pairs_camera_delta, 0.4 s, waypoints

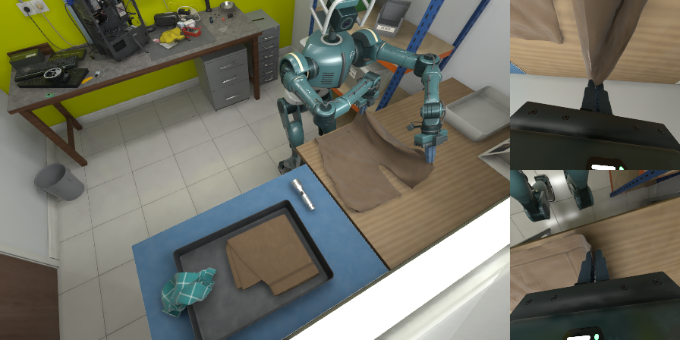R 565 -310 1248, 21 45 87, 88 -48 4, 4. L 744 -45 1012, 24 90 37, 95 -29 7, 3. Base. Camera 1021, -4 -54 -84

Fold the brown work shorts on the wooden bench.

R: position x=-6 y=+1 z=-5 rotation rx=+0.3 ry=+0.5 rz=-0.4 grip=-4 | L: position x=-9 y=+1 z=-7 rotation rx=-0.2 ry=+0.1 rz=-0.5 grip=-3
